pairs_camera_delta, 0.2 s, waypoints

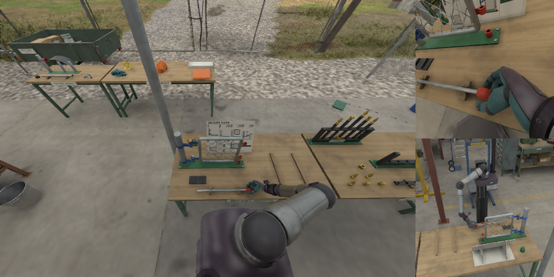R 308 389 1055, -74 58 33, 0 -50 86, 27, tips 15 18 124, 15 75 125, 6 44 74, -10 40 66, -22 39 59. Base. Head 0 50. Camera 1865, 0 -64 -77

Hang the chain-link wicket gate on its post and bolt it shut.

position x=+0 y=+0 z=+0 rotation rx=+0.1 ry=-0.3 rz=-0.4 grip=-8 thumb thumb_x=+0 thumb_y=+5 thumb_z=+0 index index_x=+0 index_y=-5 index_z=+0 middle middle_x=+0 middle_y=+0 middle_z=+0 ring ring_x=+0 ring_y=+0 ring_z=+1 little little_x=+0 little_y=+0 little_z=+0 | base forward=+0 left=+0 turn_left=+0.0 | head pan=+0.1 tilt=+0.1
